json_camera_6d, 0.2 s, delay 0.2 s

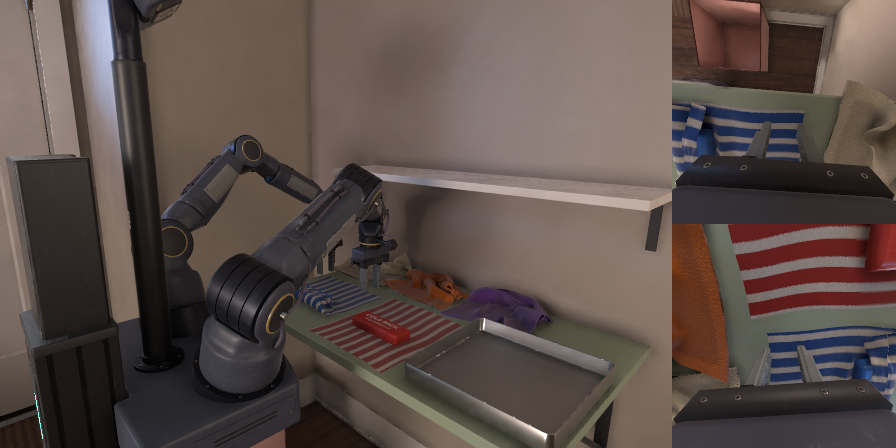R 101 182 1250, 1 98 22, -75 15 -64, 37. L -34 148 1402, 1 98 22, 76 -15 64, 37. Base. Camera 489, -1 -98 -22
{"right": {"position": [0.101, 0.182, 1.250], "rotation": [0.656, 0.161, -0.737, -0.754, 0.148, -0.639], "gripper": 0.037}, "left": {"position": [-0.034, 0.148, 1.402], "rotation": [-0.653, -0.159, 0.741, 0.757, -0.147, 0.636], "gripper": 0.037}, "base": [0.000, 0.000, 0.000]}

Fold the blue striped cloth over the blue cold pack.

{"right": {"position": [0.081, 0.175, 1.237], "rotation": [0.656, 0.190, -0.730, -0.754, 0.149, -0.639], "gripper": 0.025}, "left": {"position": [-0.047, 0.143, 1.381], "rotation": [-0.659, -0.136, 0.740, 0.752, -0.152, 0.642], "gripper": 0.025}, "base": [0.000, 0.000, 0.000]}
